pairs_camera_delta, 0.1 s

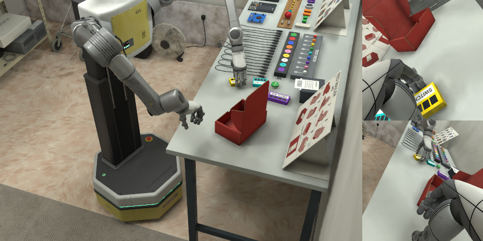R 37 11 1876, 4 74 67, 66 -53 54, 32, tips 15 27 134, 24 74 136, 6 75 135, -11 75 131. L 289 -214 2311, 5 74 67, -16 -66 74, 61, tips 12 -13 134, 25 -90 136, 6 -89 135, -12 -90 132. Base. Camera 2240, -4 -74 -67

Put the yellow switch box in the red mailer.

R: position x=+0 y=+0 z=+0 grip=+1 thumb thumb_x=+0 thumb_y=+0 thumb_z=+0 index index_x=+0 index_y=+0 index_z=+0 | L: position x=+0 y=+0 z=+0 grip=-8 thumb thumb_x=+1 thumb_y=-5 thumb_z=+0 index index_x=+0 index_y=+5 index_z=+0 middle middle_x=+0 middle_y=+5 middle_z=+0 ring ring_x=+0 ring_y=+5 ring_z=+0 | base forward=+0 left=+0 turn_left=+0.0
